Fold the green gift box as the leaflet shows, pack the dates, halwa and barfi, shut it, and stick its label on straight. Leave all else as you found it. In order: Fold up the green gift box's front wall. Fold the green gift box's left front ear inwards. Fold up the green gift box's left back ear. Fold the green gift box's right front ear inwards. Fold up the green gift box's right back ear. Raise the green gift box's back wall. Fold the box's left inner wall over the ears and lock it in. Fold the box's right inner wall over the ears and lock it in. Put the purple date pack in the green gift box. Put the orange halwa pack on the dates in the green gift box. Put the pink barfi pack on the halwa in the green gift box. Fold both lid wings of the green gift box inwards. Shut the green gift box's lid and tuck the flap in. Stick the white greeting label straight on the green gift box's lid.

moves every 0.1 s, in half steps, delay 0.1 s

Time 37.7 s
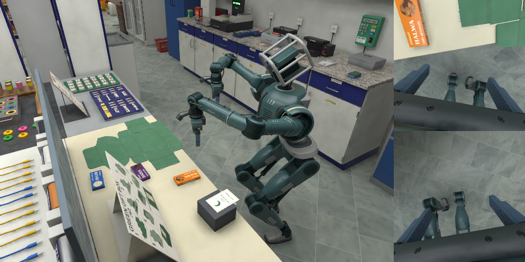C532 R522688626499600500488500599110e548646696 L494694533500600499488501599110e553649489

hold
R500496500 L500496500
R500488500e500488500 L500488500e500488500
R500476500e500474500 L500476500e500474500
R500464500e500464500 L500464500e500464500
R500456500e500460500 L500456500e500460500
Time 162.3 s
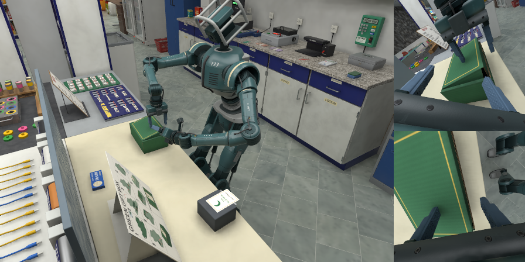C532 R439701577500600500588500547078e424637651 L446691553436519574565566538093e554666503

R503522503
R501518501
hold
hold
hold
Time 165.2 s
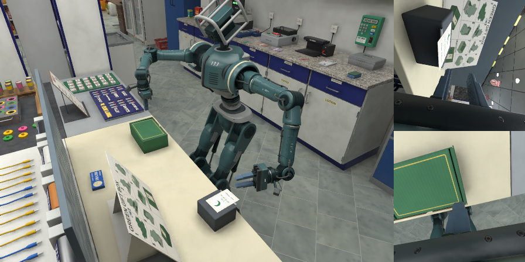C532 R419688604500600500452500588000e421630679 L538696453404505472495400498030e592627504

hold
hold
hold
L499500501
L494516503503500494500
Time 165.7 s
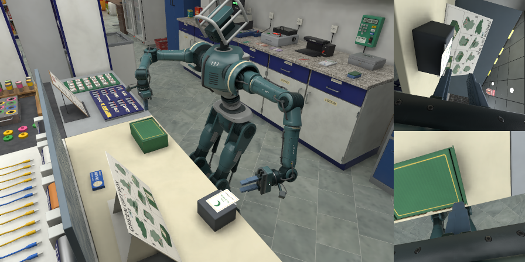C532 R419688604500600500453500588000e421630679 L538697452405505470496400497030e592628504

L484542504510500484500
L476552504514500480495
L470538499511498486500
L465522493506498492495
L460512489
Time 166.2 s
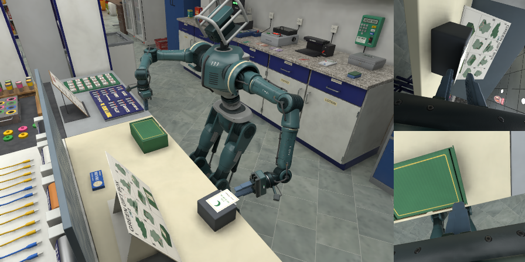C532 R419688604500600500453500588000e421630679 L532706452407519470483402488020e592630504

L469504489
L486500494
hold
hold
L500500500500500500480
hold
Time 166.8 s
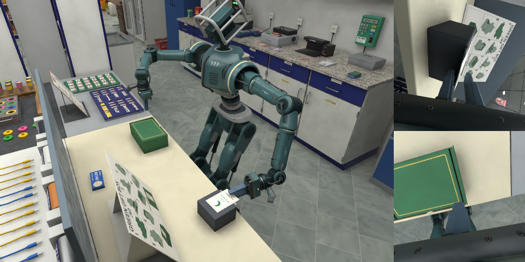C532 R419688604500600500453500588000e421630679 L527707451407520470483402488020e591632504

hold
hold
hold
hold
hold
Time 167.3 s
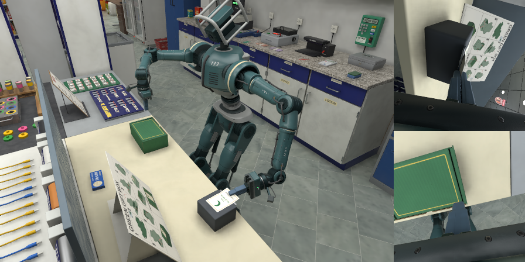C532 R419688604500600500453500588000e421630679 L527706451406519470484402489000e591632504

hold
L510498507
L518482513501500499500
L524452518494500508500
L520428520486502517500e511462508
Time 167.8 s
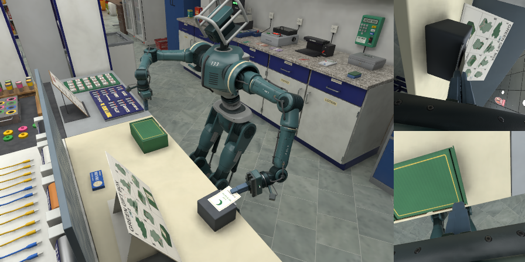C532 R419688604500600500453500588000e421630679 L530701453406516469486401490000e592626504

L503436534486502517500e513468510
L482452550490502516500
R500500500 L458476568494502508500
L439496581
L434502586499502501500
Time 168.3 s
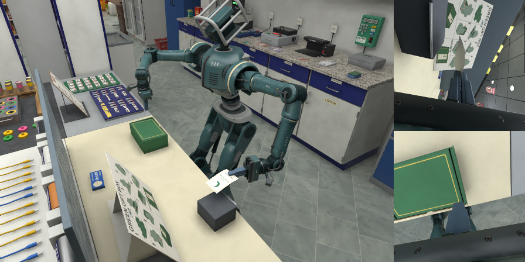C532 R419688604500600500453500588000e421630679 L523690468405504470497400498000e595619506

L432502588
L432504588500504500500
L432504588
L432504588500504500500
L432504588
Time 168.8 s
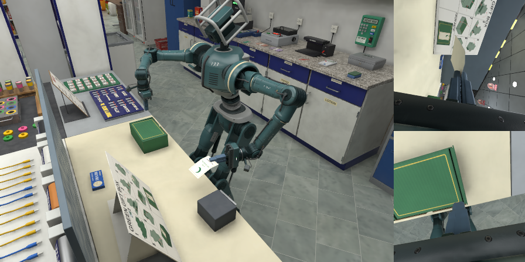C532 R419688604500600500453500588000e421630679 L505691493404503472497400499000e594624505

L434502589
L434502589500504500500
L432502588
L432504588
L434504589499502501500
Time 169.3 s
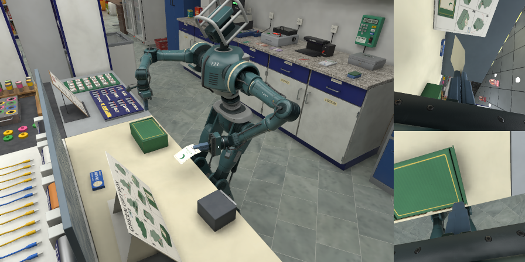C532 R419688604500600500453500588000e421630679 L486691517404502473498400499000e588641503

L432502591499504501500
L432502588
L432502588500502500500e438594514
L432502588500504500500e429590520
L432502591e425588530
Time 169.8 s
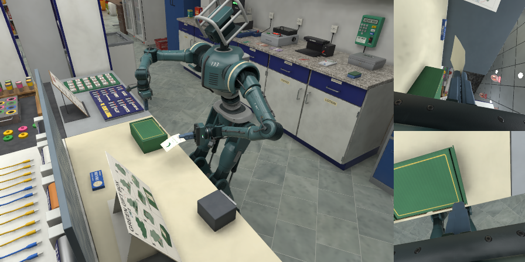C532 R419688604500600500453500588000e421630679 L468692541403501475499400499000e573668506

L434502589e421584540
L434502589500502500500
L434504589500504500500
L432502588
L432500588500502500500e414550564
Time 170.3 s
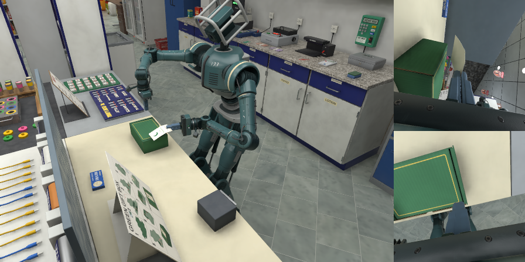C532 R419688604500600500453500588000e421630679 L450693566403501477499400500000e551689521

L434500589499502501500e417540567
L435502588500504500500e421532571
L439506584e429524571
L456518561504502493500
L473530535508502486500
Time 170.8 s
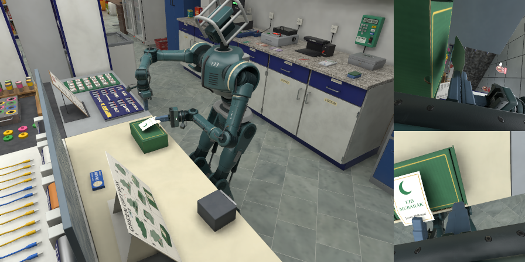C532 R419688604500600500453500588000e421630679 L433694588402502479498400499000e531697539

L489542514511502480500
L497544503511500480500
L500530500507500487500
hold
hold
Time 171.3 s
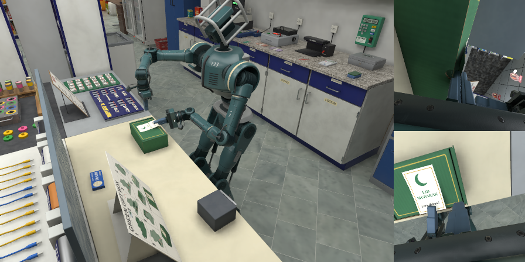C532 R419688604500600500453500588000e421630679 L431702590403516480485401492000e530698542

R491514466500498500500 L500498500
R481528431 L496494499
R479534417 L492494497501500499500
R479532419499498501500 L487498496501498499500
R479534422 L490500499500498500500
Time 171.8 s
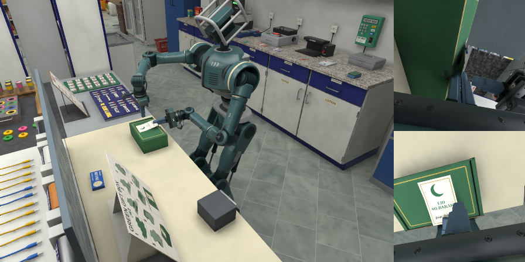C532 R415695588501600500451500587000e421634663 L430702589404517479484402491000e529698542

R481536428
R489536455
R496536482
R497534497
R500528500
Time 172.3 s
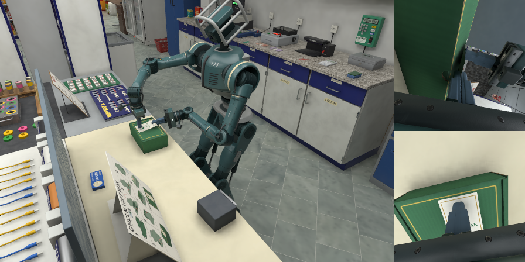C532 R412704577500600500451500587000e424639651 L429702589404517479485402491000e529698543

R500516500
hold
hold
R500518500 L501502501500500500510
L501500501500500500508
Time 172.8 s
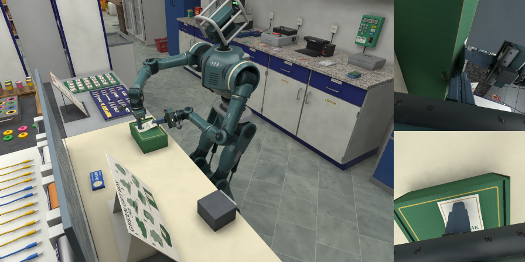C532 R412704577499600499451500587000e424639651 L429701589404516479485401491004e529698543

hold
hold
L510502504
L524502513
L535500507499500499505e517504494
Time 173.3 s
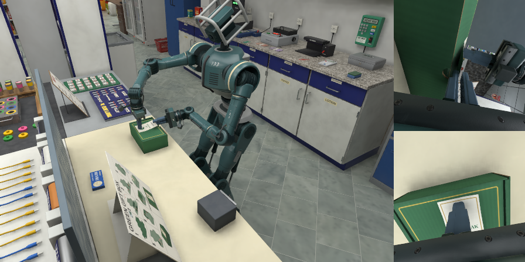C532 R412704577499600499451500587000e424639651 L432701591404516479485401491006e531698543

L541494484e527498476
R501508501 L541490459500500500510e540492457
R504490501 L544488442e547484445
R516484510 L545484432500498500507e551476438
R533486518 L548482429
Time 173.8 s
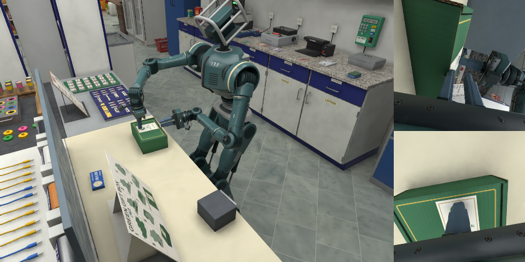C532 R414703578500600500451500587000e423638653 L444698579404517479485402491026e541695531

R534506520 L547482431500500500507
R516528510 L544484431
R503532503 L545484429500500500507
R500520500 L545484429
R501510501 L534488446e547454459
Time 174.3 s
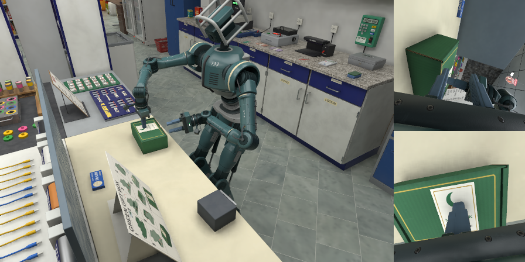C532 R418704580499600499451501587000e423639655 L457693560404517479484402491040e559683515

R506490503 L514496475e517476480
R517482508
R531486517
R533508518
R517530511e500508506
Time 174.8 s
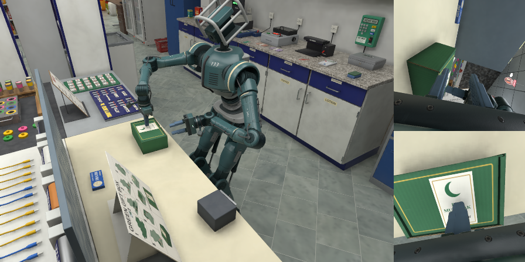C532 R423703583500600499451500587000e422638659 L459693557404517479484402491040e561680512

R503532503e501508496
R500520500
R501510501
R504488501
R517480508
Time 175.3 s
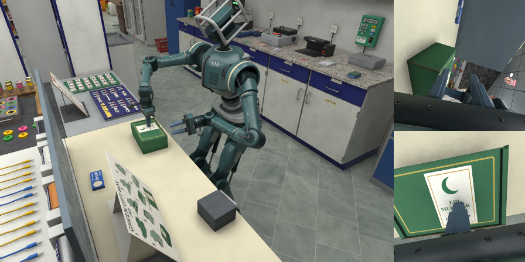C532 R424704584500600500451500587000e422638659 L459693557404517479484402491040e561680512

R533484518
R534508520 L500498500
R516530510
R504534501
hold
